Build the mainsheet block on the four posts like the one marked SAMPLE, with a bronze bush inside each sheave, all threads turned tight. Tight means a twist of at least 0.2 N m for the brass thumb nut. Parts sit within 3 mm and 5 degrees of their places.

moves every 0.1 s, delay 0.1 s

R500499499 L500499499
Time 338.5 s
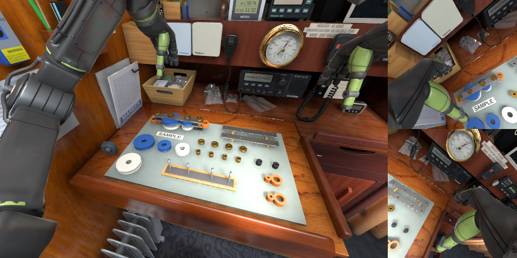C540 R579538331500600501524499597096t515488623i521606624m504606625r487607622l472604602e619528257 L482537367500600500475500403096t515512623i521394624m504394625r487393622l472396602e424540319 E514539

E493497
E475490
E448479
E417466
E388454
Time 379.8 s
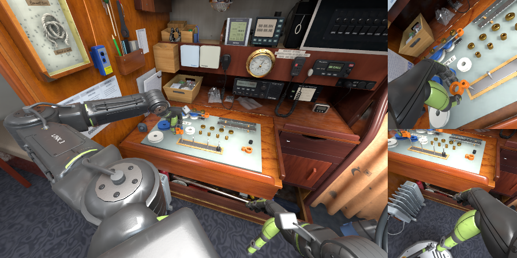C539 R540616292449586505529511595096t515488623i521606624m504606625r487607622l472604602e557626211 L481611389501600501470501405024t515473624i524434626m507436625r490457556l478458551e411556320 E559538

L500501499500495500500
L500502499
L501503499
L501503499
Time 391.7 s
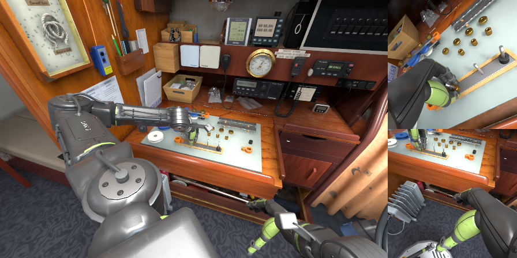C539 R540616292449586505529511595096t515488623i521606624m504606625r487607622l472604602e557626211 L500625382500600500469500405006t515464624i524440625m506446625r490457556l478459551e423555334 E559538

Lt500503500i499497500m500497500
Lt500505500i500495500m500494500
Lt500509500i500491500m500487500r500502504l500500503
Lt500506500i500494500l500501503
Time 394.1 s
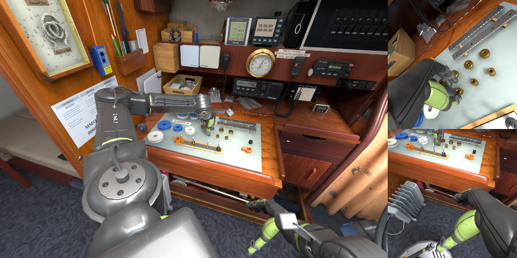C539 R540616292449586505529511595096t515488623i521606624m504606625r487607622l472604602e557626211 L521621400500600500469500405025t515473624i523434626m506433625r490460566l478461560e443557348 E559538

L499503499
L499507498
L500510498
L500510499
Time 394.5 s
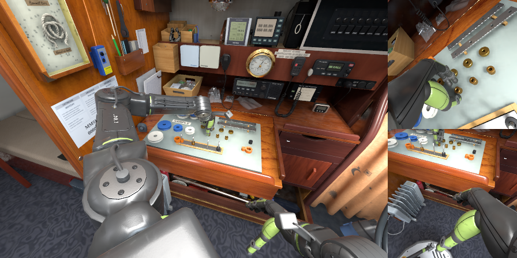C539 R540616292449586505529511595096t515488623i521606624m504606625r487607622l472604602e557626211 L521624399500600500469500405025t515473624i523434626m506433625r490460566l478461560e443557348 E559538

L500506499
L500501499
hold
Lt500495500i500505500m500505500
hold
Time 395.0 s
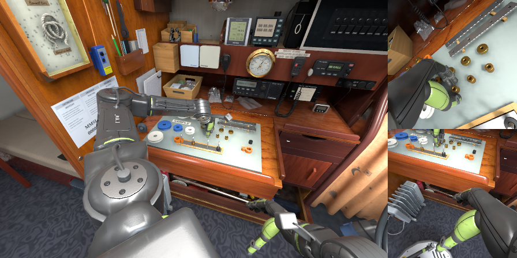C539 R540616292449586505529511595096t515488623i521606624m504606625r487607622l472604602e557626211 L521626399500600500469500405024t515473624i523434626m506433625r490460566l478461560e444557348 E559538

Lt500495500i500506500
Lt500495500i500506500m500505500
Lt500495500i500506500m500505500
Lt500495500i500506500
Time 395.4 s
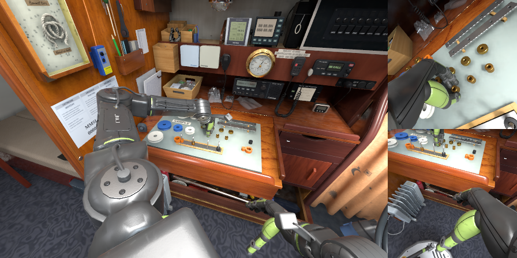C539 R540616292449586505529511595096t515488623i521606624m504606625r487607622l472604602e557626211 L521626399500600500469500405012t515467625i524441626m506440625r490460566l478461560e444557348 E559538

Lt500500499i500501500m500505500
Lt501495498i500503498m500501499
Lt502489497i499505498m500503498r500500498l501499498
Lt502486496i499506498m500503498r500500497
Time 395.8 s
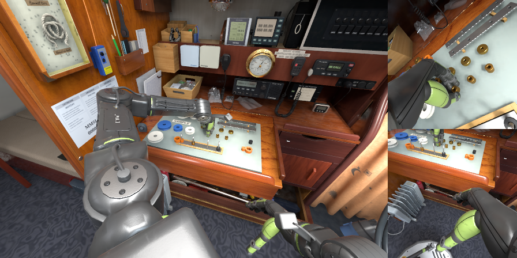C539 R540616292449586505529511595096t515488623i521606624m504606625r487607622l472604602e557626211 L521626399500600500469500405009t514467624i524443626m506442625r490460566l479461560e444557348 E559538

Lt502490497l501500497
Lr500500497l501500497
Li498507498m500504498r500500497
Lr500500497l500500498
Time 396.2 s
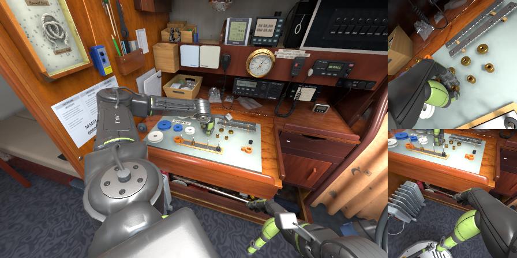C539 R540616292449586505529511595096t515488623i521606624m504606625r487607622l472604602e557626211 L521626399500600500469500405007t515464624i524443626m506442625r490460562l479461556e444557348 E559538

Lr500500497l500500498
L500497499t502490497l500500498
L500490499i499507497r500499497l500499498
L500481498l500499498
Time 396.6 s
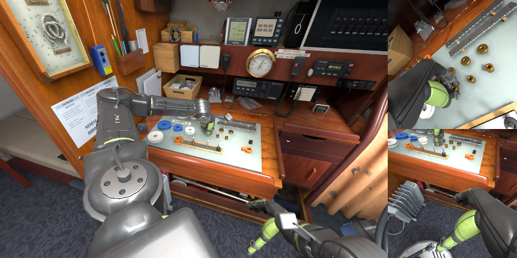C539 R540616292449586505529511595096t515488623i521606624m504606625r487607622l472604602e557626211 L521626399500600500469500405007t514465624i524443626m506443625r490460559l479461554e443557348 E559538

L499471494t502489497m500504498
L498464487r500499498l500499499
L497466474t503489497l500499499
L495473463t503488496m500505498r499499499
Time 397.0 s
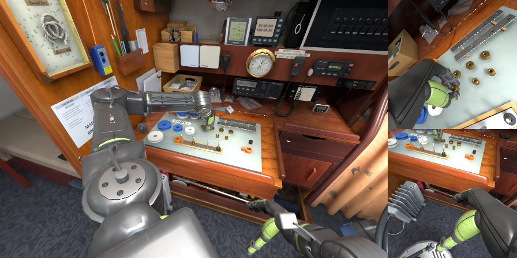C539 R540616292449586505529511595096t515488623i521606624m504606625r487607622l472604602e557626211 L520613396500600500469501405006t514465624i524444625m506443625r490459557l478459552e439556346 E559538

L494486459i498507497r499498499l500499499
L495497460
L496505470
L498509482
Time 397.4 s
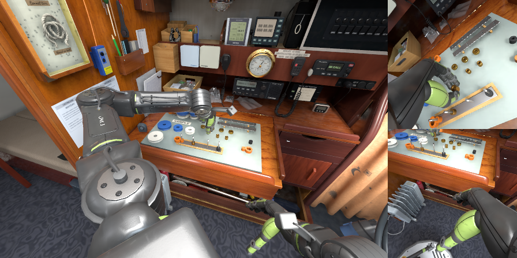C539 R540616292449586505529511595096t515488623i521606624m504606625r487607622l472604602e557626211 L518609379501600501469501405006t514464624i524443625m506442625r490457556l478458551e434556343 E559538

L499507492
hold
hold
hold
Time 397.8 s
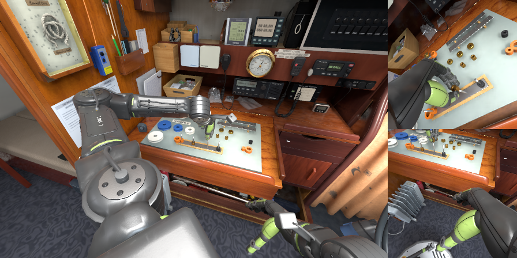C539 R540616292449586505529511595096t515488623i521606624m504606625r487607622l472604602e557626211 L518611377500600500469500405006t514464624i524443625m506442625r490457556l478458551e433556343 E559538

L501499499
hold
L501500499
L500502499
L500503499
L500503499
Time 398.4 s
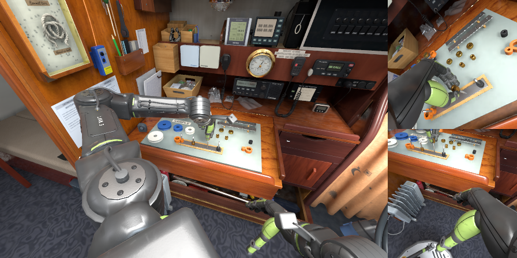C539 R540616292449586505529511595096t515488623i521606624m504606625r487607622l472604602e557626211 L518612377500600500469500405006t514464624i524443625m506442625r490457556l478458551e433556343 E559538

L500503499
L500503499
L501502499t504488497
hold
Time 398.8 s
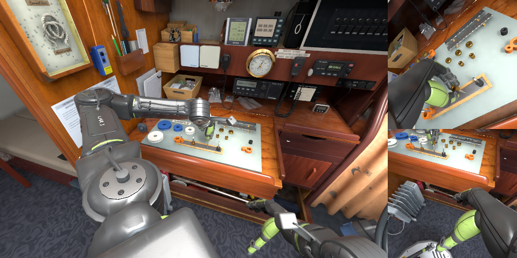C539 R540616292449586505529511595096t515488623i521606624m504606625r487607622l472604602e557626211 L518614376500600500469500405006t515464624i524443625m506443625r490457556l478458551e434556343 E559538

L500499499
hold
hold
L501505499
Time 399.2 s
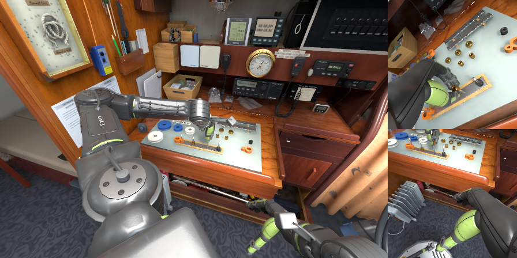C539 R540616292449586505529511595096t515488623i521606624m504606625r487607622l472604602e557626211 L518614376500600500469500405006t515464624i524443625m506443625r490457556l478458551e434556343 E559538

L501512499
L501517499
L500518499
L500517499
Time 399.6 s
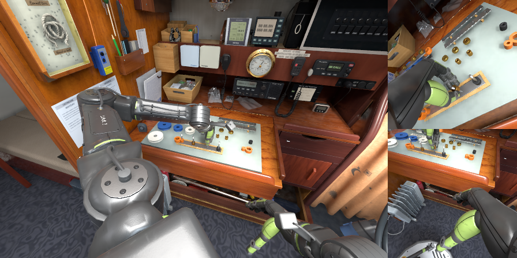C539 R540616292449586505529511595096t515488623i521606624m504606625r487607622l472604602e557626211 L518621376500600500469500405006t515464624i524443625m506443625r490457556l478458551e435556344 E559538

L500513499
L500506499
L500501499
hold
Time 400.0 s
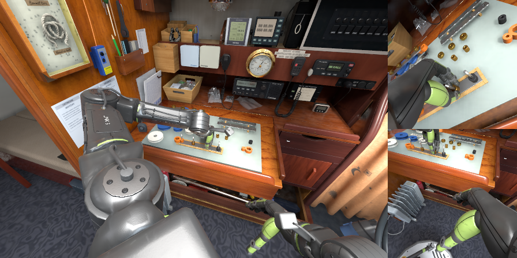C539 R540616292449586505529511595096t515488623i521606624m504606625r487607622l472604602e557626211 L518625376500600500469500405006t515464625i524443625m506443625r490457556l478458551e436556344 E559538

hold
Lt501494498i499504499m500502499
Lt499500500i500501500m500501500
Lt500502500i500498500m500498500
Lt500504500i500496500m500496500
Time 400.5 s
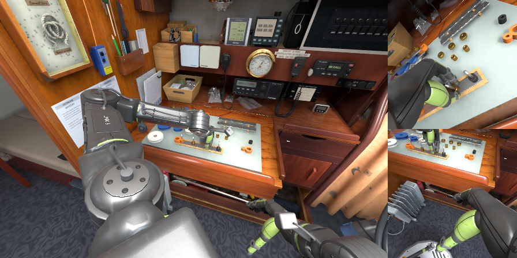C539 R540616292449586505529511595096t515488623i521606624m504606625r487607622l472604602e557626211 L518625376500600500469500405009t515466625i525442626m506442625r490457556l478458551e436556344 E559538

Lt501510500i500489500m500489500r500501502l500501501
Lt500521500i499479500m500476500r501503503l501503503
Lt500522500i499477500m500477500r500501505l500501504
L501499499m500485500r500501504l500501503
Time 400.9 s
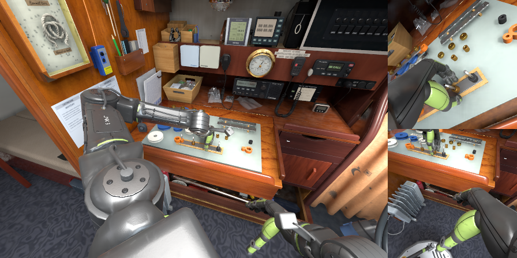C539 R540616292449586505529511595096t515488623i521606624m504606625r487607622l472604602e557626211 L518625376500600500469500405047t515484625i524423626m506421625r490459559l478460553e436556344 E559538

Lr500499505l501501506
Lr500501505
Lr500501504
Lr500500502
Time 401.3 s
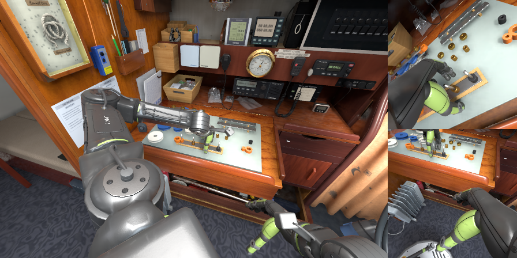C539 R540616292449586505529511595096t515488623i521606624m504606625r487607622l472604602e557626211 L518625376500600500469500405061t515491625i524415626m506416625r490460565l479461559e436556344 E559538

Lr500500501
hold
L500493499
L500483499
L498471501e492501496
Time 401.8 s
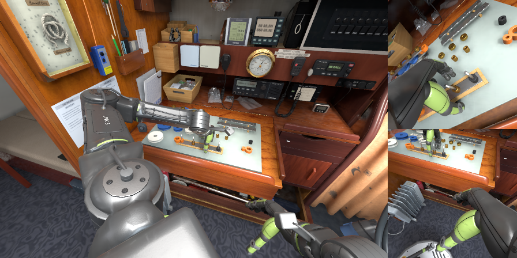C539 R540616292449586505529511595096t515488623i521606624m504606625r487607622l472604602e557626211 L518622376500600500469500405061t515491625i524415626m506416625r490460566l479461559e435556344 E559538

L496461505e490501495
L488463517e488501492
L478477533e485500490
L470494542e486500490
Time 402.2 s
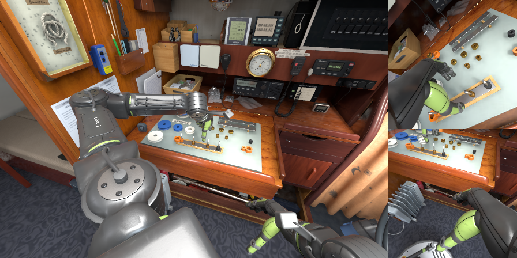C539 R540615292449586505529511595096t515488623i521606624m504606625r487607622l472604602e557626212 L512608384500600500469500405061t515491625i524415626m506416625r490460566l479461559e430556341 E559538

L468504545e489500493
L471513543e494500496
L474521538e499500500
L480524528e502500502
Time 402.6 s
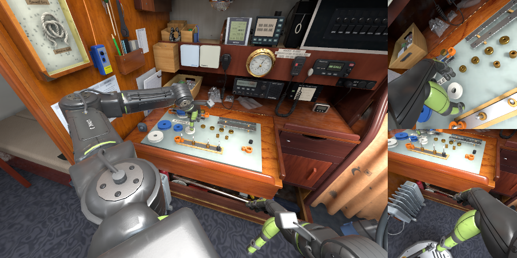C539 R540615292449586505529511595096t515488623i521606624m504606625r487607622l472604602e557626211 L500614403500600500469500405061t515491625i524415626m506416625r490460566l479461559e428556338 E559538

L489523515e503500503
L496516505e503500503
L500507500e502500502
L500501499e501500501
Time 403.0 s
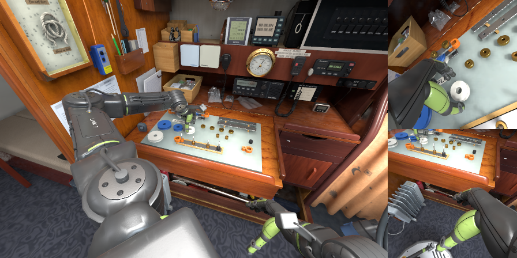C539 R540615291449586505529511595096t515488623i521606624m504606625r487607622l472604602e557626211 L497621407500600500469500405061t515491625i524415626m506416625r490460566l479461559e428556339 E559538

Le500500501
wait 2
L501502499
L501506499
L501510500
